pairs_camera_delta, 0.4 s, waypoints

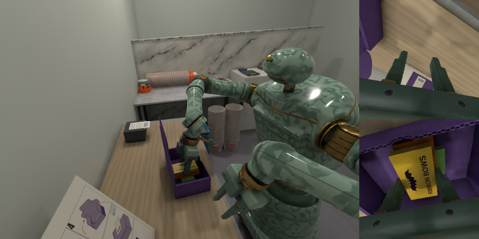R 17 195 716, -18 89 42, 23 45 -86, 53. L 120 245 489, -44 75 49, 32 64 -70, 41. Base. Camera 567, -6 -88 -47

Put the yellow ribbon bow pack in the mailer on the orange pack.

R: position x=+0 y=+3 z=+2 grip=+17 | L: position x=+0 y=+0 z=+0 | base forward=+0 left=+0 turn_left=+0.0
